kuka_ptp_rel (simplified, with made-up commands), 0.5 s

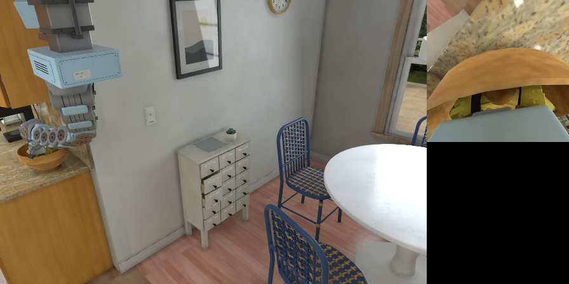R joints 24 16 -23 10 -40 -27 34, 812 52 998, 32 -14 -94, 40 92 0, 67. Torso joints 459. Base. Camera -1091 348 1857, 68 -59 -43, -67 -74 -4

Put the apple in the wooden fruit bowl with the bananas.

PTP_REL {A1 0.14, A2 0.04, A3 0.03, A4 -0.05, A5 0.56, A6 0.06, A7 0.13}
GRIP(79.8)
